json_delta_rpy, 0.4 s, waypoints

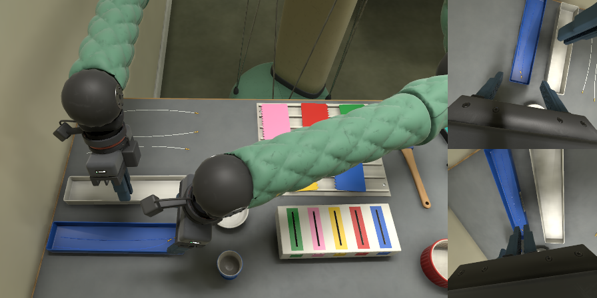R 949 164 970, 23 27 -94, -74 -58 -35, 7. L 931 279 950, 27 -33 -91, -78 -63 -1, 78. Camera 1029 472 1590, -38 -31 -87, -64 77 1

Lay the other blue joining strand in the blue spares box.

{"right": {"position": {"x": -0.4, "y": 0.4, "z": -0.1}, "rotation": {"roll": 0.0, "pitch": 0.2, "yaw": 0.0}, "grip": 0.08}, "left": {"position": {"x": 0.9, "y": 0.1, "z": 1.2}, "rotation": {"roll": -0.1, "pitch": 0.1, "yaw": 0.0}}}
